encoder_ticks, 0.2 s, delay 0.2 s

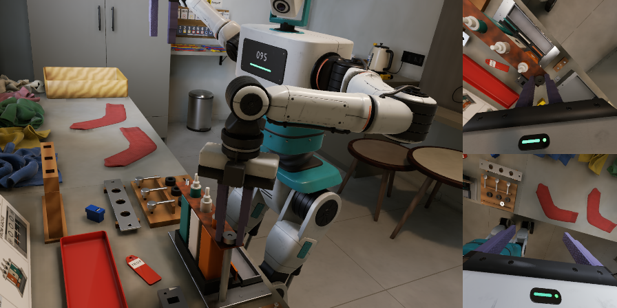R joints 147 57 -104 106 130 -113 53, 330 -283 1194, 0 0 -100, 0 -100 0, 128. L joints 93 63 -89 87 -89 94 68, 490 410 943, 0 0 -100, -70 71 0, 27. Torso joints 347. Base. Camera 845 885 1362, -53 -75 -40, -84 54 10
3715,2697,859,3254,3522,760,2656,128,3110,2770,1035,3034,1036,3117,2819,27,347,0,0,2048

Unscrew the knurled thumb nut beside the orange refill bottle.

3716,2696,859,3254,3523,760,2656,128,3103,2772,1046,3037,1031,3118,3439,0,346,0,0,2048
